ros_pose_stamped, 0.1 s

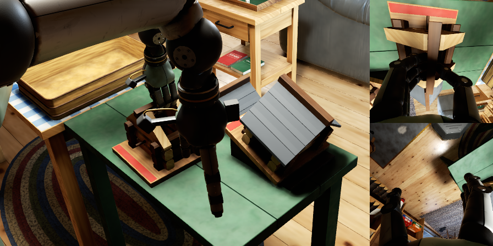R 466 -304 1161, 0 0 -100, 0 100 0, 126, tips 0 -75 145, 23 74 147, 0 74 147, -23 74 147. L 429 248 969, -4 16 -99, -43 89 16, 13, tips 0 16 144, 23 -15 146, 0 -14 147, -23 -14 146. Base. Camera 385 -899 1680, 8 82 -57, 98 -16 -10
right_pose: {position: {x: 0.4657, y: -0.3040, z: 1.1607}, orientation: {x: 0.000, y: 1.000, z: 0.001, w: 0.000}}
right_gripper: {position: 0.1261}
right_thumb: {thumb_x: 0.0000, thumb_y: -0.0753, thumb_z: 0.1451}
right_index: {index_x: 0.0230, index_y: 0.0736, index_z: 0.1467}
right_middle: {middle_x: 0.0000, middle_y: 0.0736, middle_z: 0.1467}
right_ring: {ring_x: -0.0230, ring_y: 0.0736, ring_z: 0.1467}
left_pose: {position: {x: 0.4291, y: 0.2483, z: 0.9691}, orientation: {x: 0.223, y: -0.971, z: -0.082, w: 0.004}}
left_gripper: {position: 0.0128}
left_thumb: {thumb_x: 0.0000, thumb_y: 0.0161, thumb_z: 0.1439}
left_index: {index_x: 0.0230, index_y: -0.0146, index_z: 0.1457}
left_middle: {middle_x: 0.0000, middle_y: -0.0144, middle_z: 0.1466}
left_ring: {ring_x: -0.0230, ring_y: -0.0141, ring_z: 0.1458}
base: {forward: 0.0000, left: 0.0000, turn_left: 0.000}

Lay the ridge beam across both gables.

right_pose: {position: {x: 0.4660, y: -0.3037, z: 1.1607}, orientation: {x: 0.000, y: 1.000, z: 0.000, w: 0.000}}
left_pose: {position: {x: 0.4283, y: 0.2482, z: 0.9625}, orientation: {x: 0.222, y: -0.972, z: -0.081, w: 0.004}}
left_gripper: {position: 0.0000}
left_thumb: {thumb_x: 0.0000, thumb_y: 0.0024, thumb_z: 0.1382}
left_index: {index_x: 0.0230, index_y: -0.0066, index_z: 0.1430}
left_middle: {middle_x: 0.0000, middle_y: -0.0072, middle_z: 0.1443}
left_ring: {ring_x: -0.0230, ring_y: -0.0054, ring_z: 0.1422}
base: {forward: 0.0001, left: 0.0000, turn_left: 0.000}
